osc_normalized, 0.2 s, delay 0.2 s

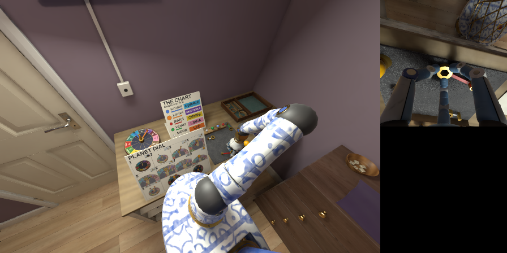R 241 -364 23, 0 0 -100, 37 93 0, 22, tips 0 -17 146, 18 11 146, -17 11 146. Base. Camera 7 112 809, 56 -33 -76, -50 -87 0

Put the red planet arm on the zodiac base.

[0.002, 0.002, 0.058, 0.000, 0.000, 0.000, 0.89, 0.000, 0.000, 0.000, 0.000, 0.000, 0.000, 0.000, 0.000, 0.000, 0.000, 0.000, 0.000]
